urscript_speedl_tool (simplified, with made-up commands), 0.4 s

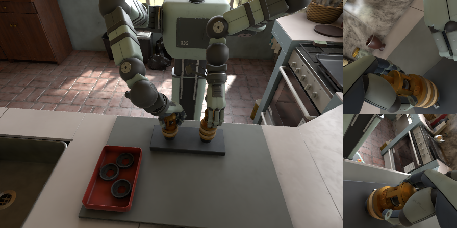R 0 504 491, 1 100 0, 76 0 65, 37, tips 13 16 104, 18 66 106, 3 64 105, -11 62 102. L 129 476 484, 0 100 0, -1 0 100, 39, tips 12 -15 104, 18 -68 106, 3 -65 105, -11 -62 102. Base. Camera 610, 1 69 73, 100 -1 0

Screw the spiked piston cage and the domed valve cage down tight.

right: speedl(in_tool([0.000, 0.003, -0.001, -0.02, 0.01, 0.13]), a=5)
right: rq_move(191)
right: set_thumb([0.002, 0.011, -0.002])
right: set_index([0.000, -0.011, -0.001])
right: set_middle([-0.001, 0.001, 0.000])
right: set_ring([0.000, -0.003, 0.000])
left: speedl(in_tool([0.000, -0.001, 0.001, 0.02, 0.00, 0.13]), a=5)
left: rq_move(191)
left: set_thumb([0.004, -0.032, -0.007])
left: set_index([-0.003, 0.026, -0.002])
left: set_middle([0.000, 0.012, -0.002])
left: set_ring([0.000, 0.000, 0.000])
set_base([0.000, 0.000, 0.000])
